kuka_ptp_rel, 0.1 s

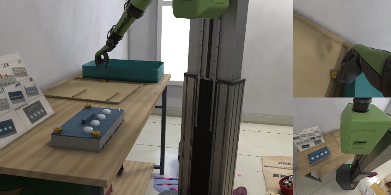R joints -53 58 23 36 114, -63 -753 99, 2 11 -99, 44 -89 -9, 20, tips 15 22 124, 15 71 125, 6 44 74, -10 40 66. Torso joints 843. Base. Camera 1099 730 461, -69 -66 -28, -69 72 2

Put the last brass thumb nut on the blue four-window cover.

PTP_REL {A1 -0.10, A2 0.09, A3 -0.03, A4 0.10, A5 0.12}
SET_torso({t1 -3.5})
